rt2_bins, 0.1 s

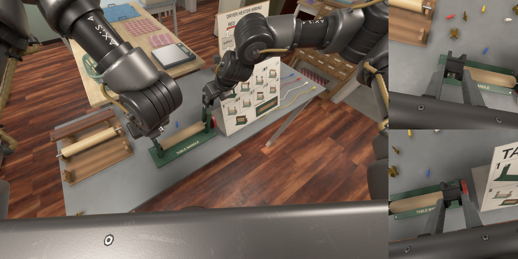R 560 -92 259, 36 20 -91, 49 -87 0, 29. L 427 142 254, 44 25 -87, 49 -87 0, 29. Base. Camera 121 -3 692, 56 -3 -83, -5 -100 0

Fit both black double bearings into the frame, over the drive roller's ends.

0 128 128 126 128 128 128 255 128 128 126 128 128 128 255 128 128 128
